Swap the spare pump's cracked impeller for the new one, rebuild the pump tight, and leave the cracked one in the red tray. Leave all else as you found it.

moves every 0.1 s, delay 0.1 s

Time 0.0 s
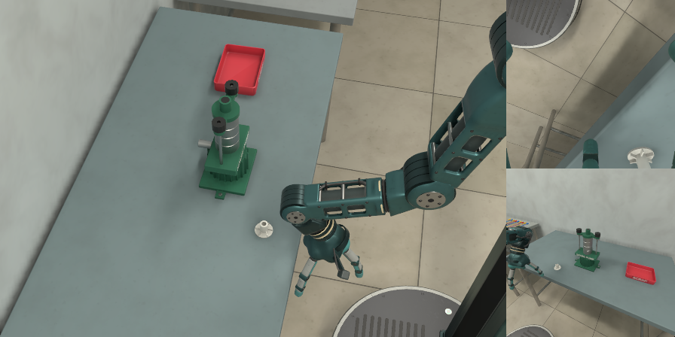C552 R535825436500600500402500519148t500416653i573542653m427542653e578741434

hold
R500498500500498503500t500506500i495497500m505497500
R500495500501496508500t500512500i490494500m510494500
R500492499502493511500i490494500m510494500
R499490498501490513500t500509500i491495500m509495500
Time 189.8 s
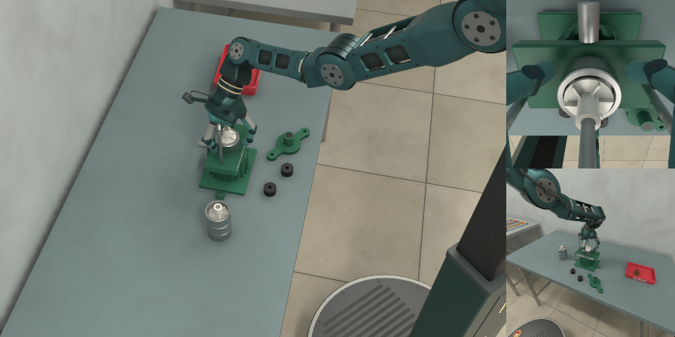C552 R479803513500600500568500574073t500455652i538522652m461522652e540719491

R500467500500505500500
R501455499500507500500
R501448499500508500500
R500446498500508500500
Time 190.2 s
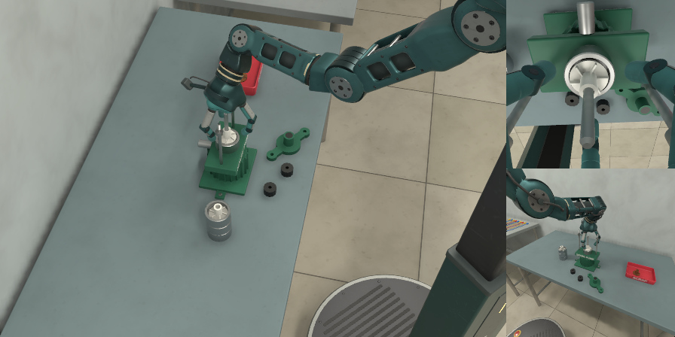C552 R479787513499600500574500568073t500455652i538522652m461522652e546726486

R499447493500508499500
R498449486500509499500
R497450481499509500500
R498450480499508500500
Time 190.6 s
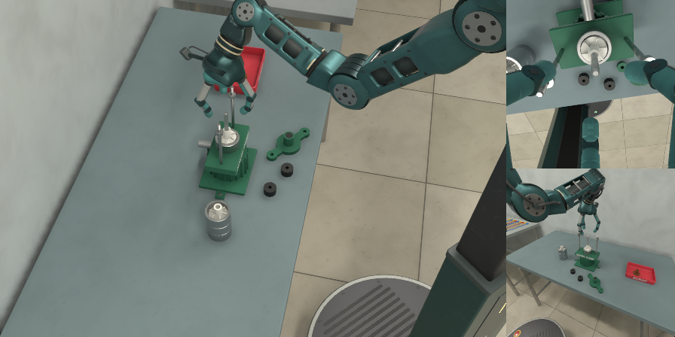C552 R479764509499600500582500558073t500455652i538522652m461522652e546726483

R498449479500508499500
R498455478500508499500
R497480473500509500500
R497508468500509500500
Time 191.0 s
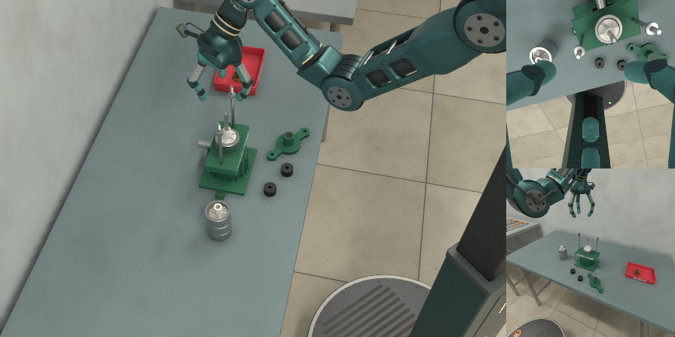C552 R478745499499600501588500547073t500455652i538522652m461522652e542725480

R497529466499509499500
R497538466499509500500
R497543466500508500500
R497543467500508500500
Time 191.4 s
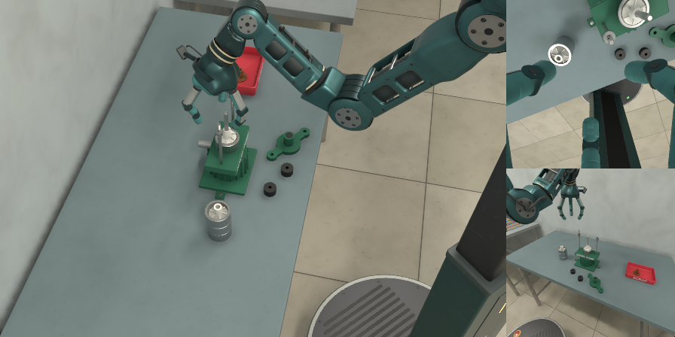C552 R477757484500600500594500534073t500455652i538522652m461522652e549732469

R497543467500508501500
R497543468500508501500
R497544470500508500500
R498546475500509500500
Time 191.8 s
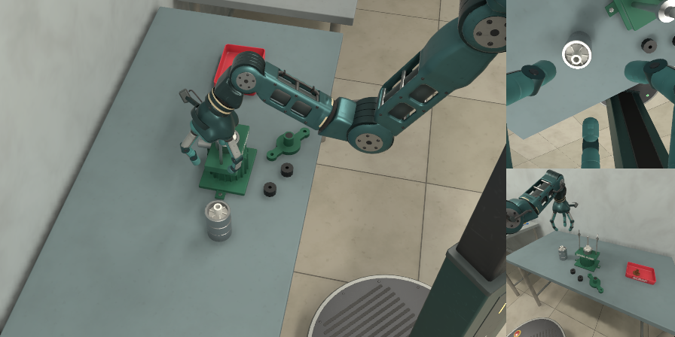C552 R475776470500600500597500523073t500455652i538522652m461522652e555737461

R499549486500508501500
R500548496500507501500
R501537500500506501500
R500523501500504501500
